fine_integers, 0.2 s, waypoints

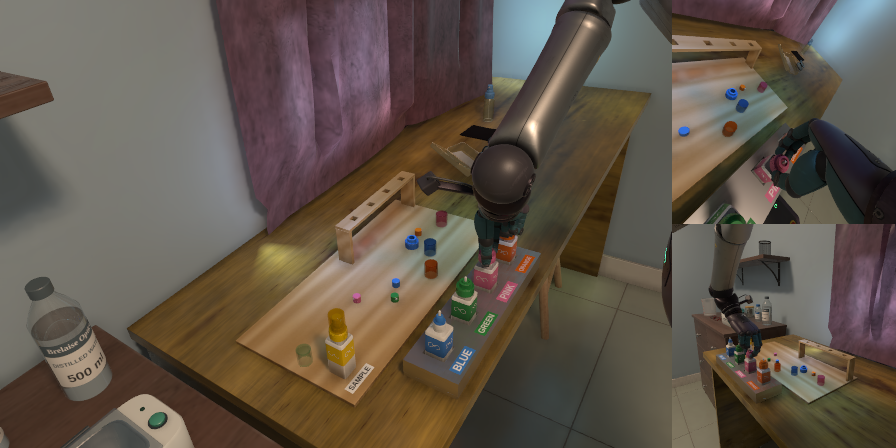R 403 -44 106, 1 1 -100, 29 -96 0, 19, tips 14 28 124, 24 62 125, 6 62 125, -10 43 56, -22 42 51. Base. Camera 157 647 635, 54 -65 -54, -81 -59 -9
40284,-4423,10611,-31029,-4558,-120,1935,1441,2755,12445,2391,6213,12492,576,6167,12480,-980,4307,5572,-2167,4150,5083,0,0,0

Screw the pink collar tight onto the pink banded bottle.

40211,-4326,10434,-31003,4980,75,452,1583,4257,12052,2312,5764,12415,587,5396,12198,-994,4250,5591,-2110,4108,5116,8,-4,1
